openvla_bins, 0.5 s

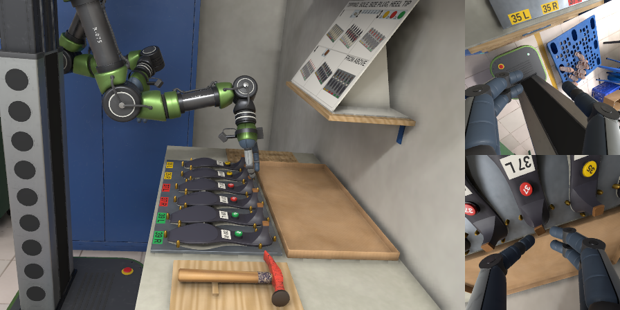R 60 45 1205, 15 89 43, 11 -45 89, 22, tips 0 -20 146, 12 19 147, -12 19 146. L -326 -132 1363, -7 99 -10, -32 -11 -94, 58, tips 0 39 146, 12 -37 147, -12 -37 147. Base. Camera 1321, 9 -94 -33

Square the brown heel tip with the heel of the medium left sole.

127 134 128 128 130 129 44 128 128 128 128 128 128 128 128 128 128 128 128 128 128 128 118 128 128 128 128 128 128 128 128 128 128 128 128
